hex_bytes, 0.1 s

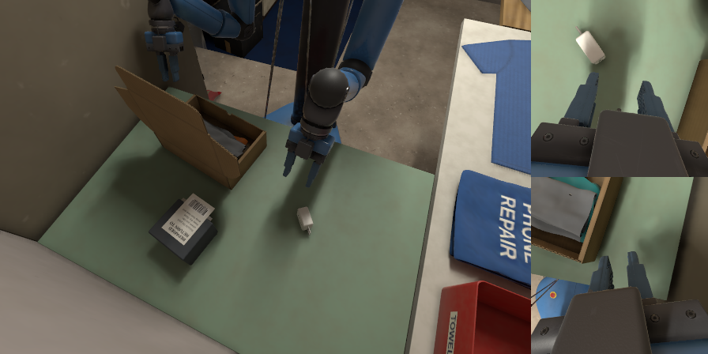R -308 569 658, -4 87 -50, -100 0 8, 22. L 69 580 312, -21 89 -39, -87 2 50, 52. Base. Camera 702, -2 88 47, 100 2 0

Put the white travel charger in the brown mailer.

800800800800800800C4581A7CC82A83C7BD72C734800800800
